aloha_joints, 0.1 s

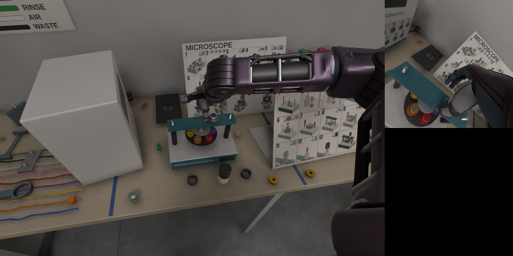R joints 106 46 -108 117 60 -70 80, 516 -133 188, 0 -1 -100, 100 -4 0, 43, tips 13 11 105, 20 67 106, 5 67 105, -8 34 56, -18 33 50. Torso joints 644. Base. Head -12 48. Camera 128 -19 564, 65 -14 -74, -21 -98 0
[1.850, 0.810, -1.885, 2.039, 1.048, -1.229, 1.403, 0.53, 0.013, 0.011, 0.105, 0.020, 0.067, 0.106, 0.005, 0.067, 0.105, -0.008, 0.034, 0.056, -0.018, 0.033, 0.050, 0.644, 0.000, 0.000, 0.000, -0.208, 0.837]

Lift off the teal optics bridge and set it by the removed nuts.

[1.844, 0.809, -1.886, 2.038, 1.043, -1.227, 1.406, 0.64, 0.013, 0.005, 0.105, 0.020, 0.073, 0.106, 0.005, 0.073, 0.105, -0.008, 0.034, 0.055, -0.018, 0.033, 0.049, 0.644, 0.000, 0.000, 0.000, -0.207, 0.836]
